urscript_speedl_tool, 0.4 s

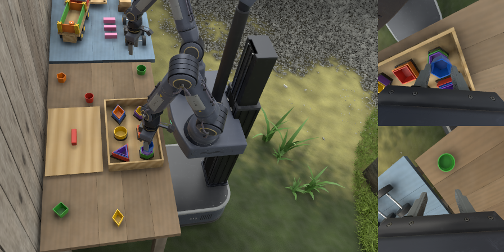R -101 1308 1489, 0 100 0, -31 0 -95, 59. L 16 1328 915, 0 100 -1, -32 -1 -95, 42. Base. Camera 1439, 11 79 61, 99 -14 0

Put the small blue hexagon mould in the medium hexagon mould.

speedl(in_tool([0.000, 0.000, 0.000, 0.00, 0.00, 0.00]), a=5) # right
rq_move(118) # right
speedl(in_tool([-0.013, -0.015, 0.031, -0.01, 0.01, 0.02]), a=5) # left
rq_move(165) # left
set_base([0.000, 0.000, 0.000])
